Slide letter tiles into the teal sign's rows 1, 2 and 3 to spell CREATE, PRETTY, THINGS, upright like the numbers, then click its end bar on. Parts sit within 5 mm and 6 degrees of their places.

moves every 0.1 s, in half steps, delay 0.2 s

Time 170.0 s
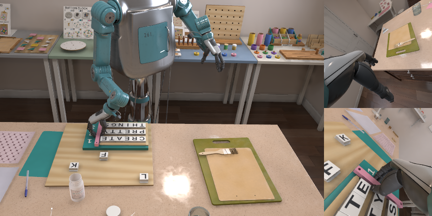C533 R436731545500600500400500498016t515530624i522561626m505562625e431683612 L575671621500600500433500574096t515512623i521394624m504394625e576666695

R500484500i500504500
R500486500t500499500m500501500
R500490500i499501499
Rt500501500
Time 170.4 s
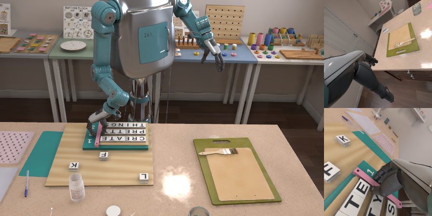C533 R436729545500600500400500498024t515527624i522566626m505565625e431683612 L575671621500600500432500574096t515512623i521394624m504394625e576666695

hold
hold
R499500504t500503500i500498500m500497500
R499500511500498500500t500505500i500496500m500495500
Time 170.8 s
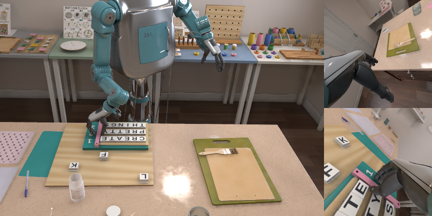C533 R436728545500600500400500498024t515527624i521566625m505566625e431683612 L575671621500600500433500574096t515512623i521394624m504394625e576666695

R499500519m500495500
R500500525500496500500t500504500i500496500m500495500
R499502527500496500500t500504500i500496500m500495500
R498502525500496500500t500504500i500496500m499495500
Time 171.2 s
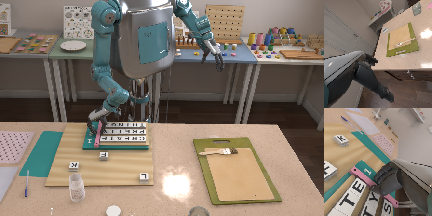C533 R436728548500600500400500496014t515532624i521562625m505560626e430683615 L575671621500600500433500574096t515512623i521394624m504394625e576666695

R500502515t500504500i500496500m499495500
R502504506t500504500i500496500m500494500
R501510502t500504500i500496500m500495500
R500514500t500504500i500495500e495498497
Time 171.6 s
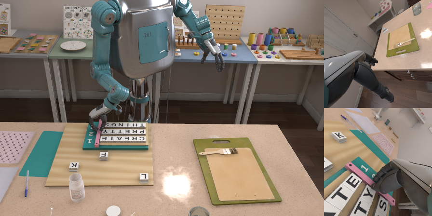C533 R436728552500600499400500495005t516536624i521558625m504555626e429682619 L574671621500600500433500574096t515512623i521394624m504394625e576666695

R502518501i500495500
R502522501t500506498i500497499m500498499
R501522502t501509497i500496498m500497499
Rt501509497i500495498
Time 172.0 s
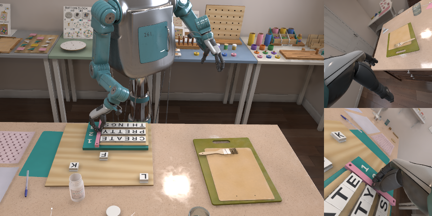C533 R436729552500600499400500495000t515539625i521553626m504551625e429682618 L575671621500600500433500574096t515512623i521394624m504394625e576666695

Rt501507498i500495498
R498516501
R498508501502498501500
R499500502
R498494501
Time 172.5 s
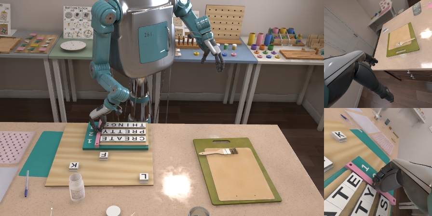C533 R436729552500600499400500495000t515540624i521555626m504548624e429682618 L575671621500600500432500574096t515512623i521394624m504394625e576666695

R498492501i499494498
hold
R500498500t500506498i499495498
Rt501507497
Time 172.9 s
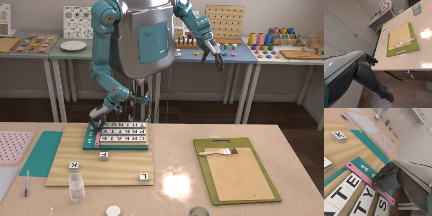C533 R436728552500600500400500494000t515543624i521553625m504549624e428682619 L574670621500600500432500574096t515512623i521394624m504394625e576666695

Rt501508497i500494498m501498499
Rt501509497
R499500498t501506498i500496498m500500499
R500500494t500497500i500503500m500507501
R500500485t500487501i500511500m500513501
R502500477t500484501i500513500m500516501
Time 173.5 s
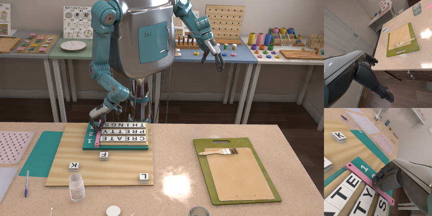C533 R436728551500600500400500494000t515543623i521554625m504551624e429682618 L575670621500600500433500574096t515512623i521394624m504394625e576666695

R502500475
R502500475
R501500481
R502504491
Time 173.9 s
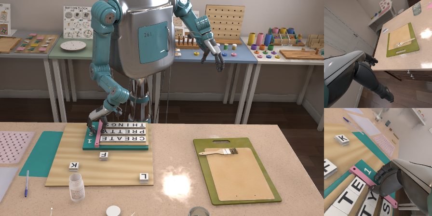C533 R436728546500600500400500494023t515528624i521566625m504566625e430682614 L575671621500600500433500574096t515512623i521394624m504394625e576666695

R501510498
R500516500
R500516500
R500512500
